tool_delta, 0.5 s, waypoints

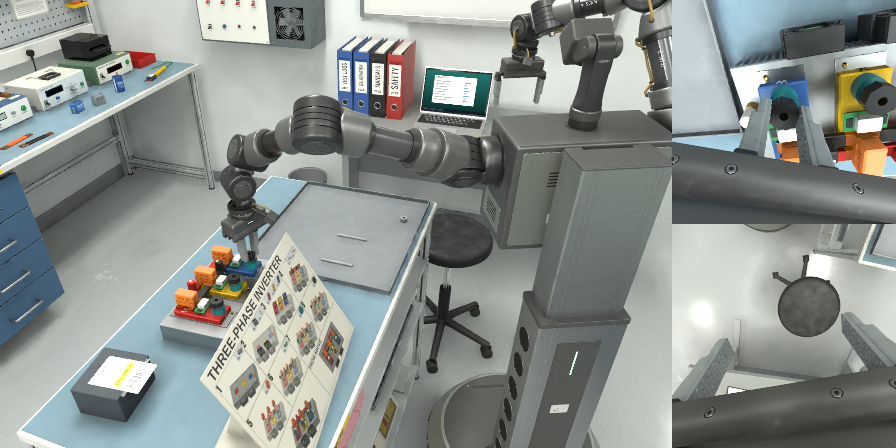R 519 581 1522, 0 100 0, -100 0 -5, 110. L -247 817 1105, 1 100 1, -64 1 -77, 26. Base. Camera 928, -2 55 83, 100 3 0

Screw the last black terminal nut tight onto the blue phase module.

R499501500500500500500 L500500504500501556475 B500500500
